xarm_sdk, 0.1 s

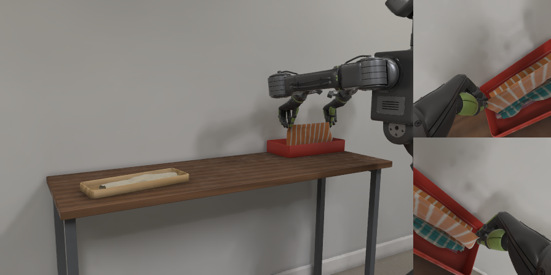R 590 -162 136, 6 -8 -99, 100 -1 6, 0, tips 14 44 125, 27 49 125, 4 50 126, -13 47 122, -27 49 109. L 587 98 147, 6 0 -100, -100 -2 -6, 0, tips 14 -41 125, 20 -50 125, 4 -49 126, -13 -47 122, -28 -49 109. Base. Camera -851 1285 376, 88 -45 -16, -46 -89 0
right.set_servo_cartesian([590.1, -162.4, 136.1, 176.6, 4.8, 89.4])
right.set_gripper_position(0)
right.move_thumb(14.1, 44.2, 125.2)
right.move_index(27.3, 48.9, 125.3)
right.move_middle(3.9, 49.9, 126.2)
right.move_ring(-12.6, 46.8, 121.7)
right.move_little(-27.2, 48.9, 109.1)
left.set_servo_cartesian([587.4, 98.3, 146.9, -176.5, 0.1, -88.9])
left.set_gripper_position(0)
left.move_thumb(13.6, -41.0, 124.9)
left.move_index(20.0, -49.7, 125.3)
left.move_middle(4.3, -48.6, 125.9)
left.move_ring(-12.7, -47.2, 122.0)
left.move_little(-27.9, -48.9, 109.1)
base.move(0.0, 0.0, 0.0)

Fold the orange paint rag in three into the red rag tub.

right.set_servo_cartesian([586.6, -162.4, 132.9, 177.1, 4.5, 89.5])
right.move_thumb(17.6, 70.4, 114.1)
right.move_index(19.1, 34.9, 119.2)
right.move_middle(4.7, 42.2, 122.2)
right.move_ring(-12.6, 46.7, 121.7)
right.move_little(-27.3, 48.9, 109.1)
left.set_servo_cartesian([583.7, 98.1, 142.7, -177.3, -0.1, -89.4])
left.move_thumb(18.0, -66.7, 113.8)
left.move_index(19.4, -35.6, 119.7)
left.move_middle(4.8, -41.3, 122.1)
left.move_little(-27.9, -49.6, 109.0)
base.move(-0.1, 0.0, 0.0)
